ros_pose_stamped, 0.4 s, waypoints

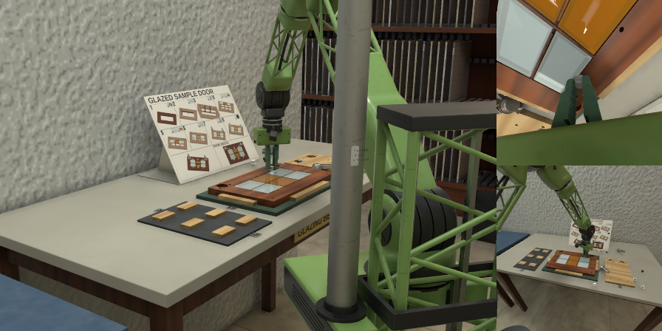R 817 67 21, 0 0 -100, -2 100 0, 12. Base. Camera -910 575 497, 94 -23 -25, -24 -97 0
pose: {position: {x: 0.8166, y: 0.0666, z: 0.0212}, orientation: {x: 0.012, y: -1.000, z: -0.001, w: 0.001}}
gripper: {position: 0.0121}
base: {forward: 0.0000, left: 0.0000, turn_left: 0.000}

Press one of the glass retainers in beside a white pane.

pose: {position: {x: 0.8166, y: 0.0666, z: 0.0222}, orientation: {x: 0.016, y: -1.000, z: 0.000, w: 0.002}}
gripper: {position: 0.0233}
base: {forward: 0.0001, left: -0.0001, turn_left: 0.000}
